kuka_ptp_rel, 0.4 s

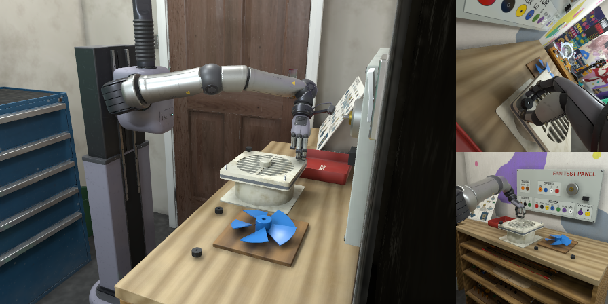R joints 107 -15 41 35 -68 -97 121, 601 -7 110, 0 0 -100, 11 -99 0, 27, tips 12 20 104, 20 59 105, 5 59 105, -8 34 55. Torso joints 697. Base. Camera 803 -1007 463, -38 86 -33, 91 41 0

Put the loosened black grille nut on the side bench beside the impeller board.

GRIP(18.9)
SET_thumb({thumb_x -0.2, thumb_y 3.6, thumb_z 0.0})
SET_index({index_x 0.1, index_y -3.7, index_z 0.0})
SET_middle({middle_x 1.0, middle_y -4.3, middle_z -1.0})
